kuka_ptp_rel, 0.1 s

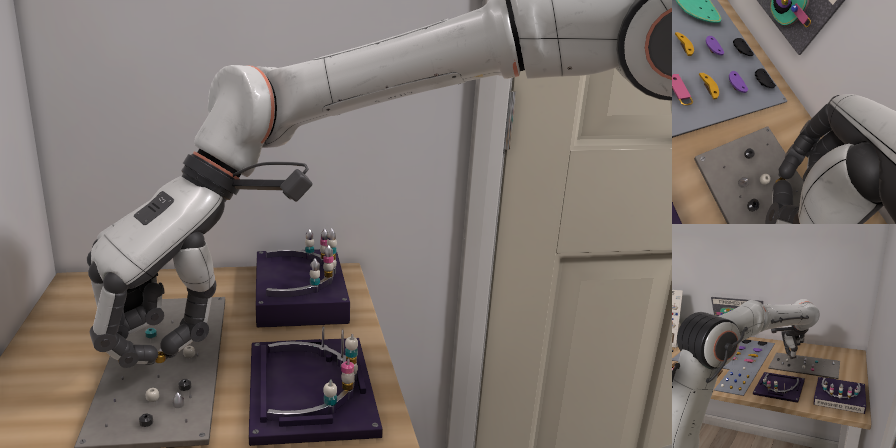R joints 35 27 80 20 60 -82, 681 -297 44, 2 -1 -100, 97 23 1, 0, tips 24 53 155, 26 79 157, 9 62 95, -14 59 85, -30 57 77. Torso joints 330. Base. Camera 737 351 440, -35 -87 -36, -93 37 1

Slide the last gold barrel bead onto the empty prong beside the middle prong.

PTP_REL {A1 1.12, A2 -3.02, A3 3.59, A4 0.41, A5 0.43, A6 -1.77}
SET_middle({middle_x 0.1, middle_y 0.1, middle_z -1.1})
